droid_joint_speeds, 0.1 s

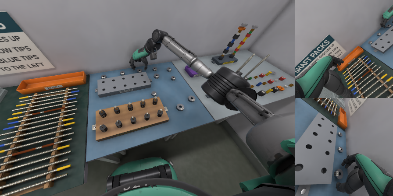R joints 77 21 -55 58 78 -66 -50, 678 -74 30, 15 -5 -99, 31 95 0, 54, tips 14 12 125, 24 81 126, 6 81 126, -10 40 66, -21 39 60. L joints 18 66 36 127 75 -104 22, 408 386 247, 0 0 -100, -100 0 0, 96, tips 15 12 123, 21 -106 124, 4 -106 125, -13 -107 122, -28 -104 102. Torso joints 186. Camera 165 -15 421, 57 -14 -81, -18 -98 4

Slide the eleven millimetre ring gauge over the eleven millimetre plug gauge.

[-0.01, -0.01, 0.00, -0.05, 0.00, 0.02, -0.05, 0.48, 0.009, 0.029, 0.000, 0.000, -0.032, 0.000, 0.010, -0.042, 0.000, 0.000, 0.000, 0.000, 0.000, 0.000, 0.000, 0.00, 0.00, 0.00, -0.01, 0.00, 0.00, 0.00, 0.00, 0.000, 0.000, 0.000, 0.000, 0.000, 0.000, 0.000, 0.000, 0.000, 0.000, 0.000, 0.000, 0.000, 0.000, 0.000, 0.000]
